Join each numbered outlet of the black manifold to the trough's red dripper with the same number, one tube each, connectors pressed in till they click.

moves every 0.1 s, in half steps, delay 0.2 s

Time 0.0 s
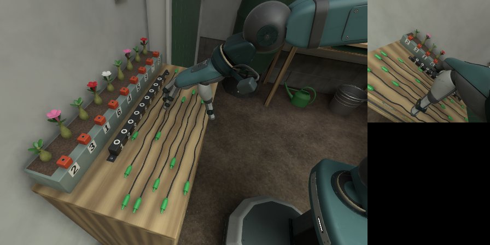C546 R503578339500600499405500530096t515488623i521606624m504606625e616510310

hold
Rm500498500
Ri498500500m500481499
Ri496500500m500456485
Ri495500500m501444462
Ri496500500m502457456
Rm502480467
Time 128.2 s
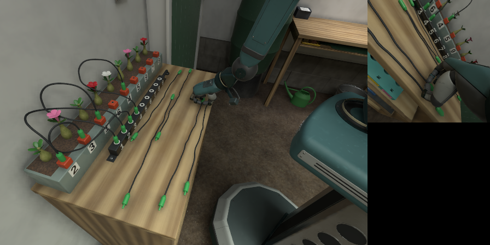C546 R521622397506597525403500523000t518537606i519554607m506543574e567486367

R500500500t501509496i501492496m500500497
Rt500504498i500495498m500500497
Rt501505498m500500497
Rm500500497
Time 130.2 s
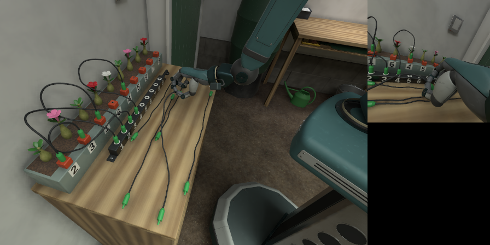C546 R491598379439578487442467574000t518538606i519552607m506545562e565484357

R421498490457512543500
R407504508460510539500
R410514518470508530500
R425524522482504519500
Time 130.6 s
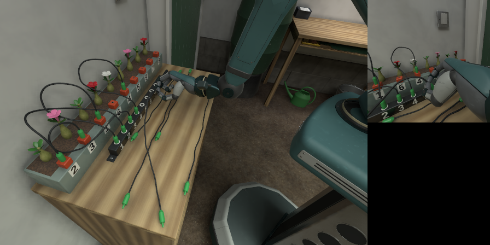C546 R474597376417550474458477588000t518539606i520552608m506545562e553495358

R445530520492502510500
R463532515
R482522509
Rt501512493i502488492
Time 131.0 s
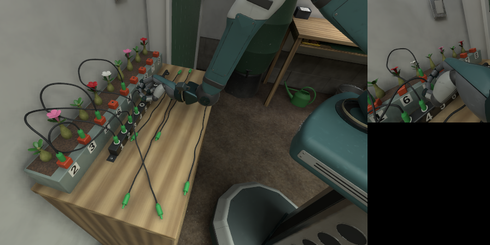C546 R461602379413540472462480590000t518539606i520552608m506545562e546506360

Rt501508496i501492495m500501500
Rt501506497i501494497
hold
hold
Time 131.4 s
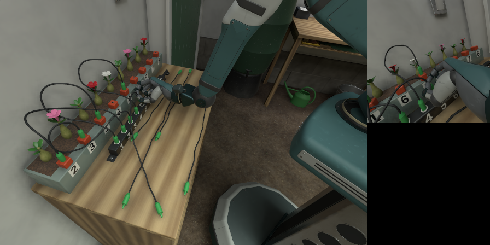C546 R460603380413540472462480590000t518538606i521552608m506545562e545507360

R500498502
hold
hold
hold
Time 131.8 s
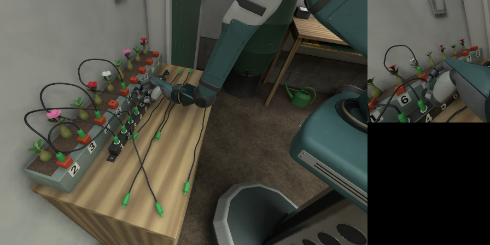C546 R460603380413540472462480590000t518538606i520552608m506546562e545507361

hold
hold
hold
hold
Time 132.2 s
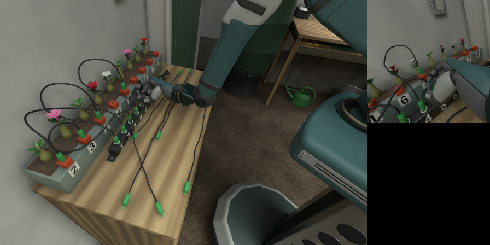C546 R460603380413540472462480590000t518538606i520552608m506546562e545507361

hold
hold
hold
hold
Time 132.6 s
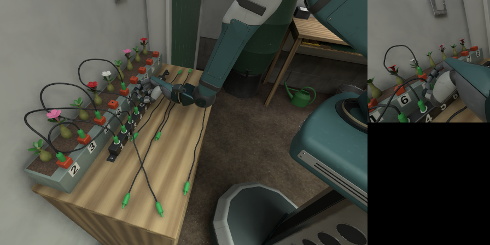C546 R460603380413540472462480590000t518538606i520552608m506546562e545507361

hold
hold
hold
hold
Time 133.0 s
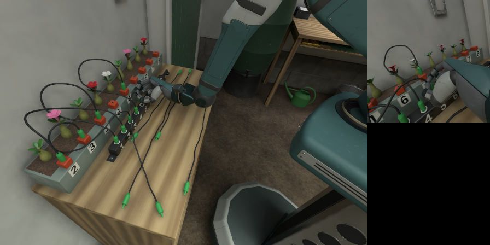C546 R460603380413540472462480590000t518538606i520552608m506546562e545507361

hold
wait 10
R502500501498500500500
R505500503488504503500
R505500505477506506500
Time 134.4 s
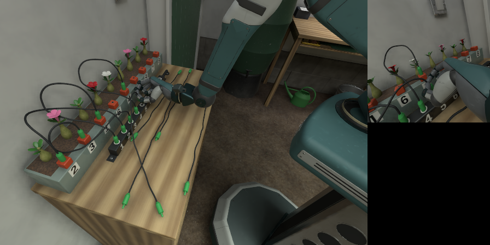C546 R460603380413540472462481590000t518538606i520552608m506546562e545507361

R508500506473508507500
R508502506473508507500
R506504507471508507500
R506506507473508507500
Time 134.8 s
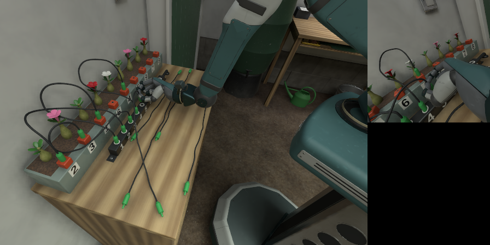C546 R461603381410531470467496594000t518538606i520552608m506546562e545507361

R503506505484504504500
R502506501494502501500
R500508500
R500508500
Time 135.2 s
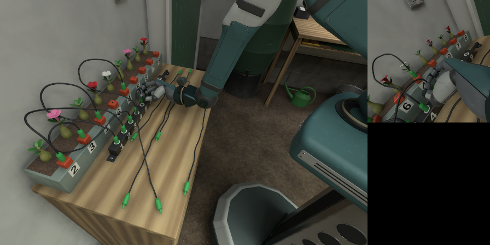C546 R462604382408524469470507595000t518538606i520552608m506546562e545508362

R500510500
R500510500
R500510500
R500512500t500507496i500493495
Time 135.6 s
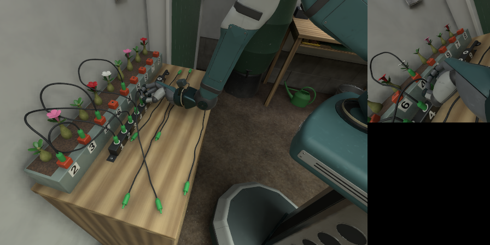C546 R462605382408524469470507595000t518538606i520552608m506546562e544510362

Rt501509495i501491494
R502510500t501510495i502490494
Rt501512494i502489493
Rt502513493i503488492
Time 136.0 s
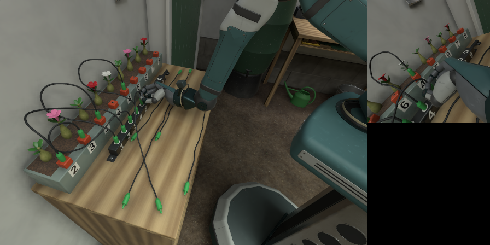C546 R462606382408523469470507595000t518538606i519552608m506546562e544511362

R502510500t502515492i503487491
R502514500
R502518500
R502522500
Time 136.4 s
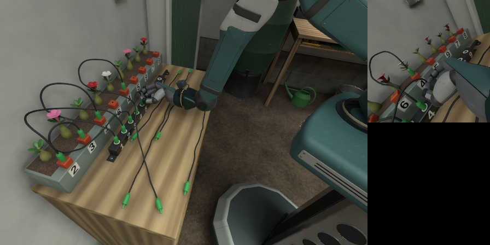C546 R462606382408523469470507595000t518538606i519552608m506546562e544511362

R502526500
R501526498
R501524498
hold
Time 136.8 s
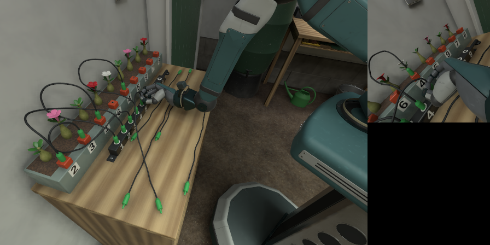C546 R462608382408523469470506595000t518538606i519551607m506546562e543512362

hold
R502508500500500500500t501513493i502489493m500499501
R500500500t501505497i501497497m500500502
Rt500497500i499507499m500497507
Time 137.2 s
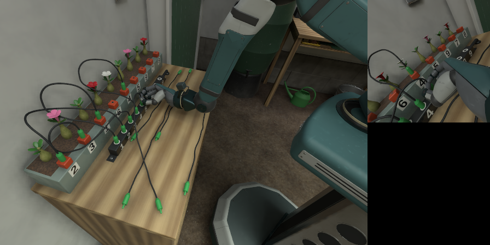C546 R462608382408523469470506595000t518538606i519552607m506545563e543512362

R500500500t500494501i499510500m500500508
Rt499493502i498511501m500500506
R502496501t500494501i499506501m500500502
R518486506500502500500t500498500m500499504
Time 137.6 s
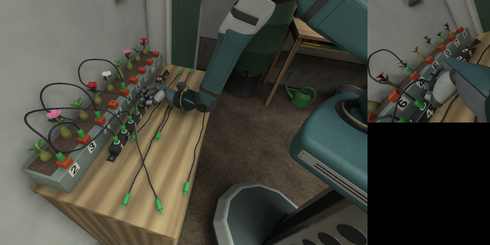C546 R462608382408523469470506595004t518533606i519560607m506544570e543512362

R539476509498504499500i500499500m500500502
R567472504487508491500i500499500m500500503
R587472493473510482500t500501500
R585480469460510473500
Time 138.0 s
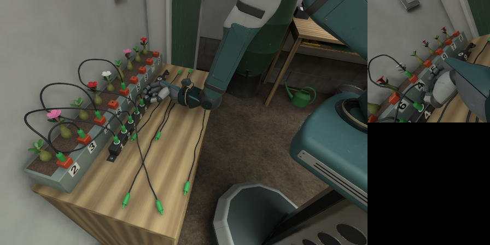C546 R469604384407525471473511596006t518531607i518562608m506544573e547505363

R569492446452508464500
R541500422448506457500
R516502405447506453500
R503500396450506448500
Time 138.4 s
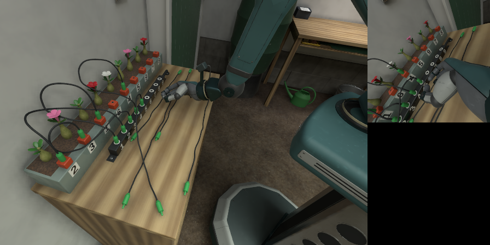C546 R484602374413537467486545588005t518532607i518562608m506543574e559488356

R502500390456508445500
R502500388463510441500
R501502385468512438500
R498502383476514436500
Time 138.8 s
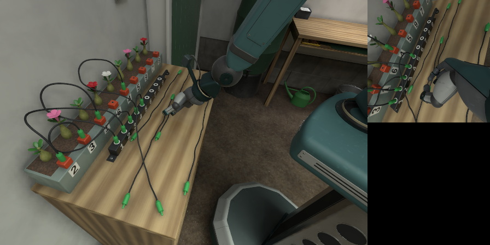C546 R486603352428555458514571569005t518532607i518562608m506543574e567479344

R498502381484516434500
R499504379494516432500
R499506377502516432500
R497508377511516434500
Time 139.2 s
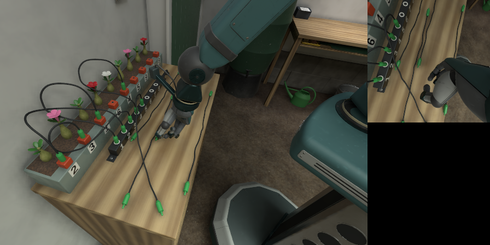C546 R487604329454578457553563556005t518532607i518562608m506543574e561483334

R496510382519516436500
R496512384528514440500
R496518392532512445500
R496536431527510460500
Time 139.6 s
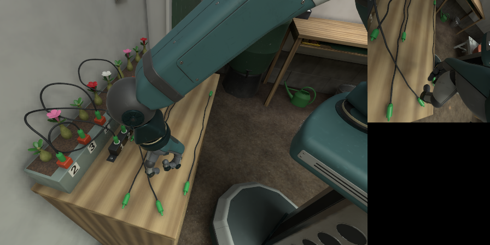C546 R488607304490596473581524554005t518532607i518562608m506543574e546503319

R495552472517508477500
R496540499
R499518502501502498500
hold
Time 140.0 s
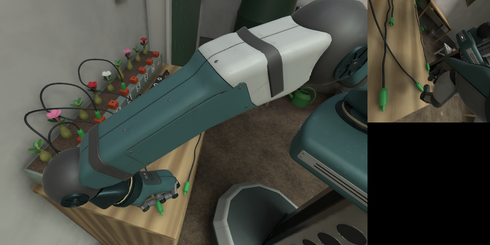C546 R488615295508599486586500551005t518532607i518562608m506543574e538525310

hold
R493514512500502500500
R488528519500504500500
R490534517
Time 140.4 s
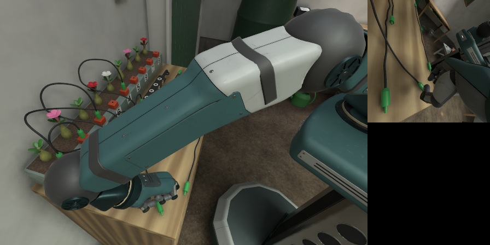C546 R488616296508599487587500550005t518532607i518562608m506543574e537526311

R498530507
R500518500
hold
hold
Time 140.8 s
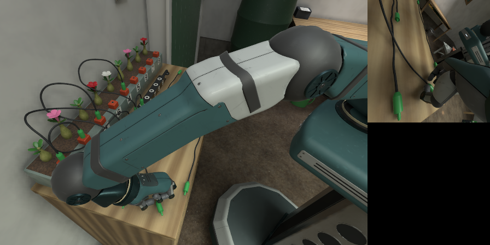C546 R486622298508599486587500549005t518532607i518562608m506543574e536531312

Rt500504500i501495500
hold
R500500500500500500500i501495500
Rt500502500i500495500
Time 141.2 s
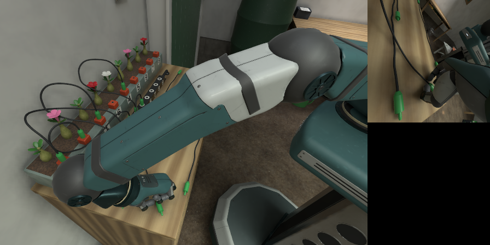C546 R486622298508599486587500549001t518535607i519559608m506543574e536531312

Rt500502500i500495500
Ri500495500
Rt500498499i500499499
Rt500504497i501494497m500500499
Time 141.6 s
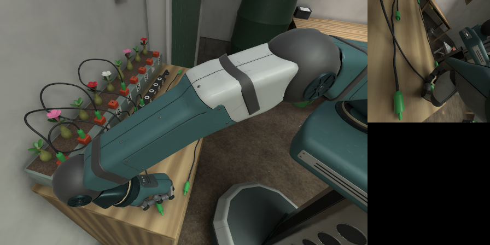C546 R486622298508599486587500549000t518536607i519554608m506543574e536531312

Rt501511493i502489493m500500497
Rt501511494
Rt501506497i501494497m500500497
Rm500500497
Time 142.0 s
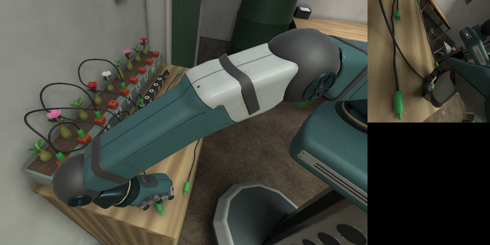C546 R486622298508599486587500549000t518537605i520552607m506544572e536531312

Rm500500497
Rm500500497
Rm500500497
Rm500500497
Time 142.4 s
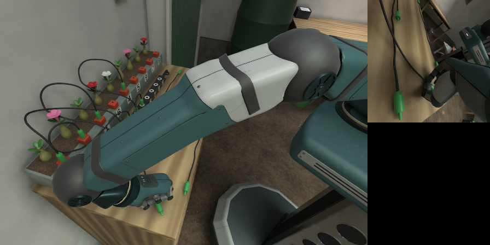C546 R486622298508599486587500549000t518537606i520552607m507544568e536531312

R502496500m500500497
R502474500m500500497
R501448506499500502500
R502434534487498515500
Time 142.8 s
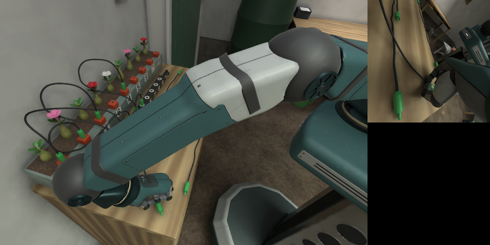C546 R486620298508599486587500549000t518537606i520552607m507544565e536530312

R504432569478494528500m500501499
R507434597473490540500t500507497i501494496
R508442607475488547500t500509496i501492495
R510450609480486552500t501510495i502491494
